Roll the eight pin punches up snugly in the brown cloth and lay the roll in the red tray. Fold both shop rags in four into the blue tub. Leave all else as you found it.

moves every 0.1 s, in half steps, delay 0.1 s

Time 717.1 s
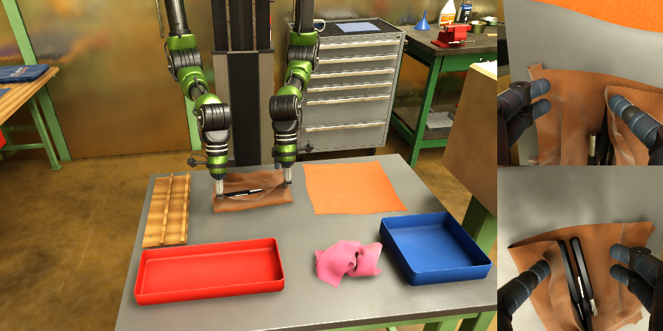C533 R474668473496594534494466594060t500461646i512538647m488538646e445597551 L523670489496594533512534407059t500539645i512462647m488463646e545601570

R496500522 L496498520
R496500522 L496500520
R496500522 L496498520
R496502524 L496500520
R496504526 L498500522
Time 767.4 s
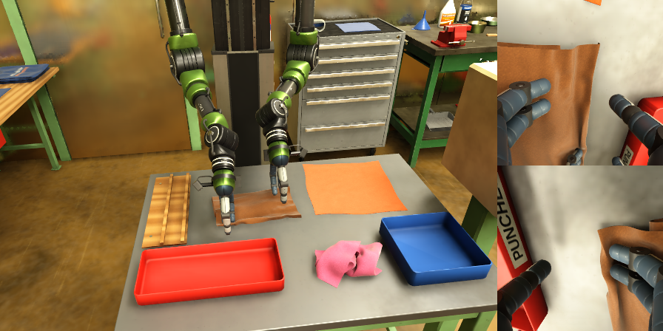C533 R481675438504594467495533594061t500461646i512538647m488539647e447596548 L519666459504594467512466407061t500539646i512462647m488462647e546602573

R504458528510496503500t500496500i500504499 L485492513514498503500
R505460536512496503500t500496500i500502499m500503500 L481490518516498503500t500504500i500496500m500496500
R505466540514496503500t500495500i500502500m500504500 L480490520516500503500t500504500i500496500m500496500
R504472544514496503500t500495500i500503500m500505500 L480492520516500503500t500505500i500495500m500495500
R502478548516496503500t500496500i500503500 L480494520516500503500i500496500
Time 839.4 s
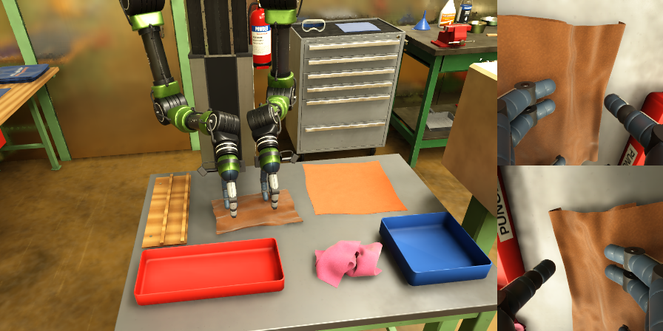C533 R484669448504595470484530594050t500466645i512533647m488533647e428636549 L512670456504595470516470406050t500534646i512467647m488467647e526638573

R499512506 L498508502
R499510506
hold
L500500502
R498500502
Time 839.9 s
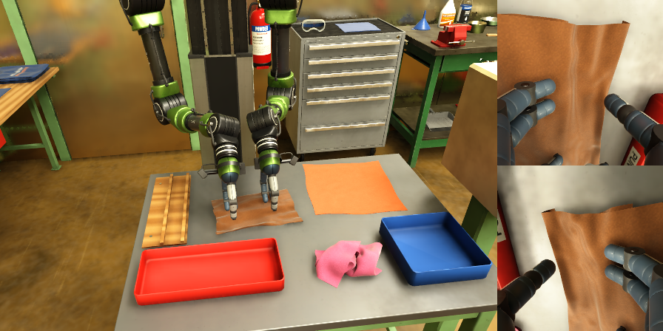C533 R484671449504595470484530594050t500466645i512533647m488533647e427636550 L512671456504595470516470406050t500534646i512467647m488467647e526638573

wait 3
R500500502 L498500502
R500502502 L498502502
hold
R498502502 L500502502
L500502502
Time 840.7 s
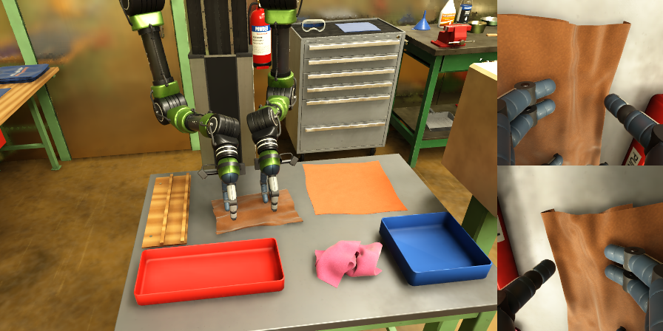C533 R484672449504595470484530594050t500466645i512533647m488533647e427636550 L512672456504595470516470406050t500534646i512467647m488467647e526638573

hold
hold
Ri500500499
R500500500
hold
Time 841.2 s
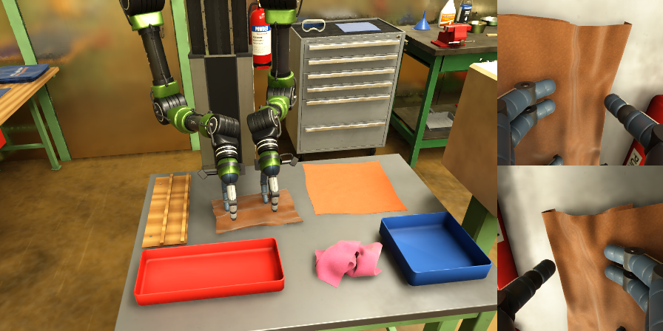C533 R484672449504595470484530594050t500466645i512533647m488533647e427636550 L512672456504595470516470406049t500534646i512467647m488467647e527638573

Ri500501500
hold
Rm500500499
hold
R498500504 L498498502
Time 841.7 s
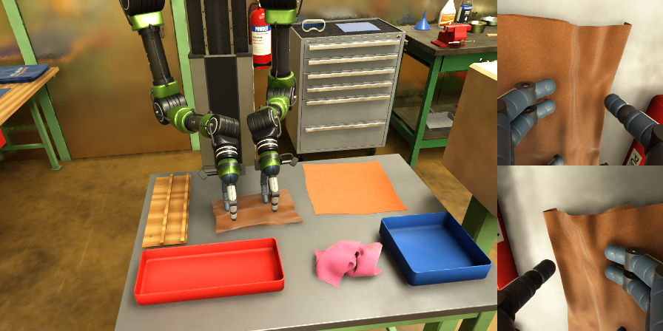C533 R484672449504595470484530594050t500466645i512533646m488533647e427636550 L512672456504595470516470406049t500534646i512467647m488467647e527638573

R499498506 L498498504
R499498508 L497498508
R499498510 L497500510
R497500514 L497498514
R497500516 L497498516
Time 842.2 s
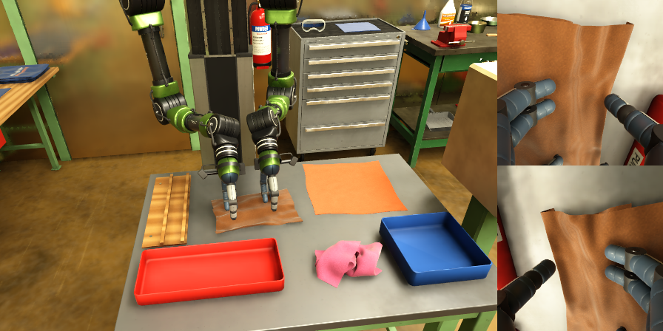C533 R484672450504595470484530594050t500466645i512533646m488533646e427636550 L512672457504595470516470406049t500534646i512467647m488467647e527638574

R498498518 L498498518
R498498518 L498500518
R496498520 L498500520
R496498520 L498500522
R496500522 L496500522
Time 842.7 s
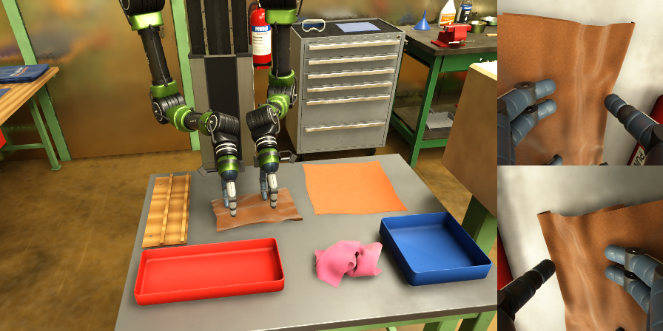C533 R483672453504595470484530594050t500466645i512533646m488533646e425637553 L512672460504595470516470406049t500534646i512467647m488468646e528638577

R496500522 L496498522
R496500522i500500501 L496498522
R496498522m500500501 L496498522
R496498522 L496498522
R498498522m500501501 L496498522
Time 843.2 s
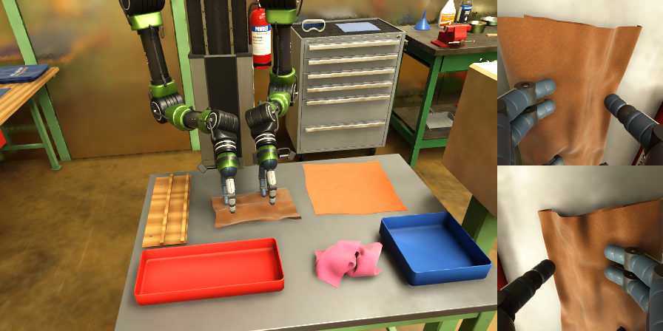C533 R483672457504595470484530594049t500466645i512533647m488532646e423637555 L511672465504595470516469406049t500534646i512467647m488467647e529637580

R498498520 L498498520
R498500520 L498498518
R498500518i500501500 L498500518
R497500516 L497500516
R497500514 L497500514
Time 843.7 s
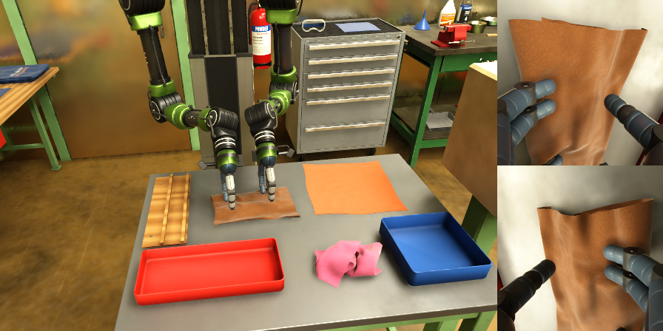C533 R482672461504595470484530594049t500466645i512532647m488532647e422638558 L511672468504595470516470406049t500534646i512467647m488467647e530636583

R497500512i500502500m500501500 L497498510
L499498508
R499500506 L499498506
Rm500502500
Ri500500499
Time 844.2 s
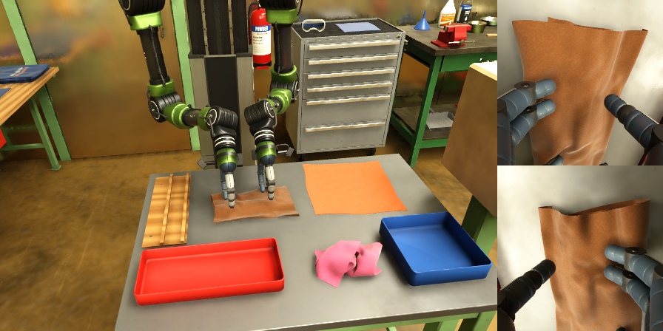C533 R482672462504595470484530594049t500466645i512533647m488532647e421638559 L510672470504595470516470406049t500534646i512467647m488467647e531636585

Ri500499500
hold
hold
R500494502m500503500 L500494502
R498490500i500501500 L502490502
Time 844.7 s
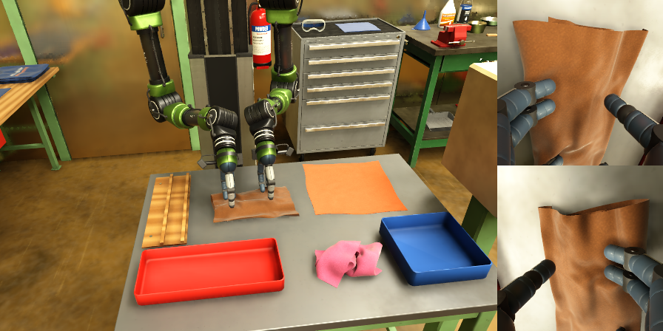C533 R482672462504595470484530594049t500466645i512532647m488532646e421638559 L510672470504595470516470406049t500534646i512467647m488467647e531636585

R498482498 L504482500
R498476496m500500501 L506478497
R498476496m500499500 L506476495
R497480494 L508480495
R499486490 L511484491
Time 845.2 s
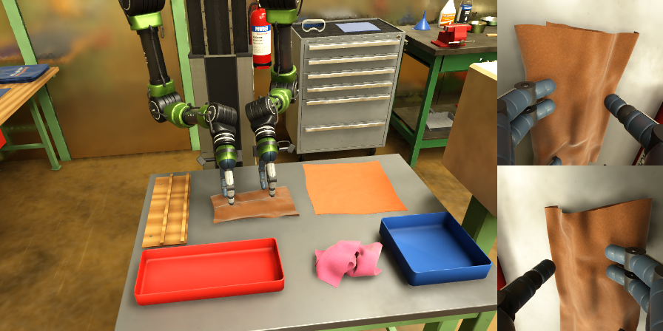C533 R482668462504595470484530594051t500466645i512533647m488534647e421638559 L511668469503595470516470406049t500534646i512467647m488467647e531636585

R499490484 L517490484
R500494478 L522494476
R498498472 L525496470
R499498470 L527498466
R499498470 L527496466
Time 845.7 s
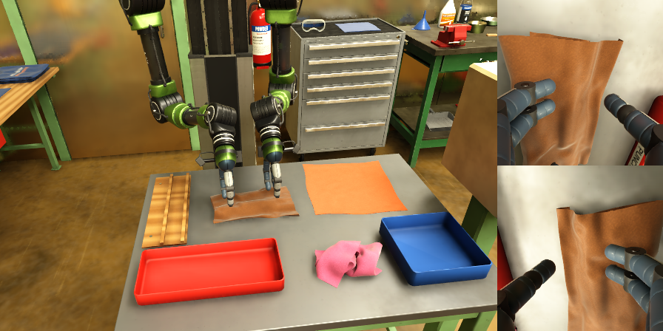C533 R482667458504595470484530594050t500466645i512533647m488533646e423638556 L515667465503595470516470406049t500534646i512467647m488467647e528637582

R500498476 L523498470
R498498482 L518498478498500498500
L509498487
hold
hold
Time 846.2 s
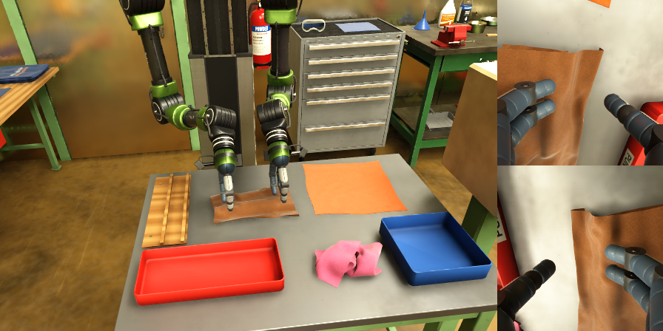C533 R482667453504595470484530594050t500466645i512533647m488533646e425637553 L519667460504595469516469406049t500534646i512467647m488467647e526638577

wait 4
R500498500 L500498502
hold
hold
hold
R500500500 L498502496
R502502496 L497504490
R503506492 L494508480
R503508488 L494510472
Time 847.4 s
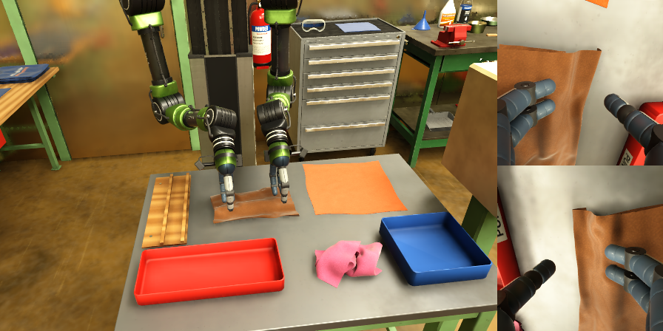C533 R482667453504595470484530594050t500466645i512533647m488533646e425637552 L519667459504595469516469406049t500534646i512467647m488467647e526638577

R503510488 L494512472
R503512490 L494514476
R501512494 L495514484
R500512498 L495514492
R500514500 L496516498
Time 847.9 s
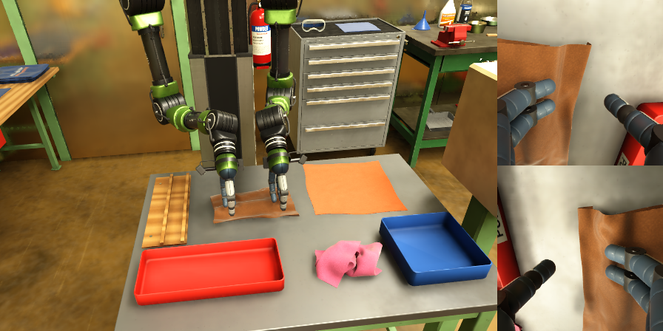C533 R483669450504595470484530594050t500466645i512533647m488533646e426637551 L518670454504595469516469406049t500534646i512467647m488467647e526638572

R498516502 L496516500
R498514502 L498514502
R498510502 L498510502
L498506502
R498504504 L496502504
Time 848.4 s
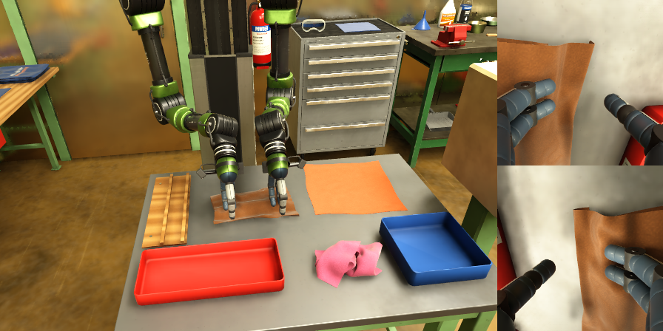C533 R483672450504595470484530594050t500466645i512533646m488533646e426637551 L518673453504595469516469406049t500534646i512467647m488467647e526638572

R499504506m500501501 L497502506
R499504510 L497500510
R497504512m500502501 L497500514
R497504514 L496500518
R497504516i500503501m500503501 L496500520
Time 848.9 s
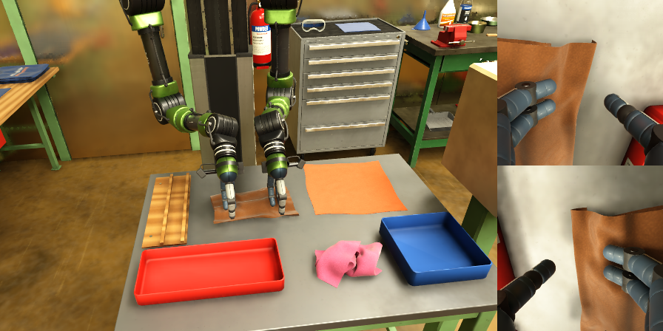C533 R483672451504595470484530594048t500466645i512531646m488531646e426637552 L517673454504595469516469406049t500534646i512468646m488468647e526638573

R497502516 L496500520
R497502516i500503501 L496500520i500498501m500498500
R497498516i500500499m500500499 L496500520
R498498518i500499499 L496500520
R497498516i500499500m500499500 L496500520i500497500m500496500
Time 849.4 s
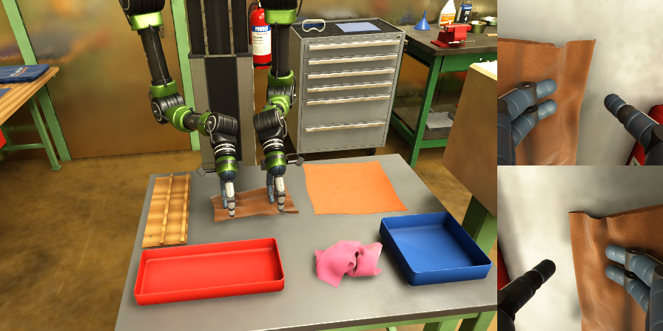C533 R482673454504595470484530594051t500466645i512534647m488534647e424637554 L517673458504595469516469406048t500534646i512468647m488469646e527638576

R497498516 L496498520
R497498514 L496498518m500496501
R497498516 L496498518m500496501
R497498516 L495500516m500496501
R497498516 L496500518m500495501
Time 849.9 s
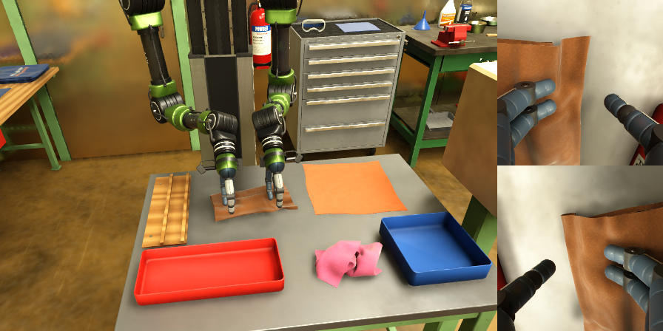C533 R482672456504595470484530594050t500466645i512532647m488533647e423638556 L516673461504595469516469406049t500534646i512467647m488468646e527637579

R497498516 L496500518
R497498516i500502500 L496498518
R497498516 L498500518m500495501
R497498516 L498500518
R497498516 L498500518m500495501
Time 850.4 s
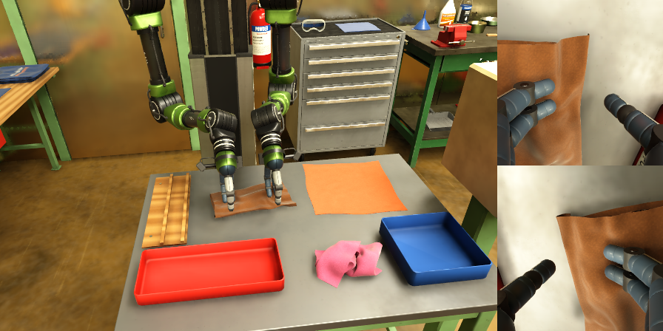C533 R482672459504595470484530594049t500466645i512532647m488533647e422638558 L515672465504595469516469406049t500534646i512466647m488468646e528637582

R498498518 L498502520
R498498518 L498502522m500494501
R498500520i500503500 L498502522
R498500518 L498502522
R498500518 L498502520i500498501
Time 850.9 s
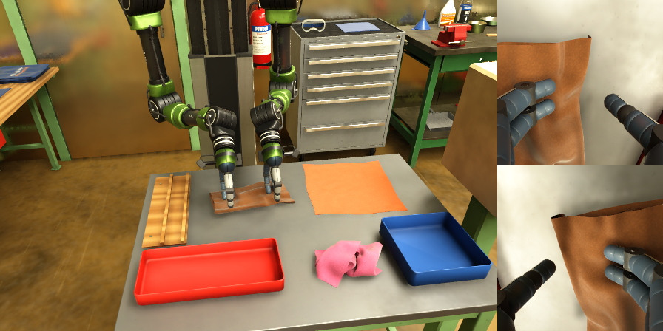C533 R481672462504595470484530594049t500466645i512532646m488533647e420638560 L515672468504595469516469406050t500534646i512468646m488466647e529636585

R497500516 L498502518
L497502514m500498501
R499500510i500499500m500502500 L497500510i500501500m500497501
hold
Rm500503500 Lm500496500
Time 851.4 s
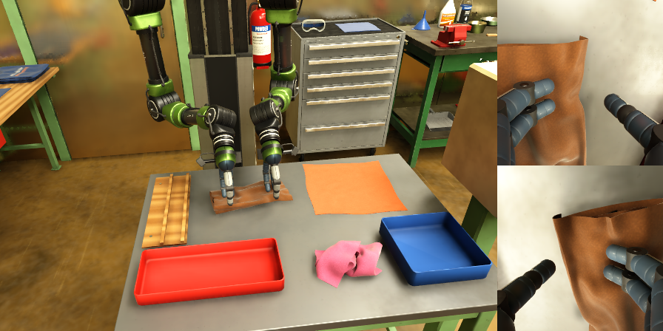C533 R481672465504595470484530594050t500466645i512534646m488531647e419638561 L515672471504595469516469406050t500534646i512466647m488467647e531635588

hold
Rm500503500
Rm500503500
hold
Rm500503501
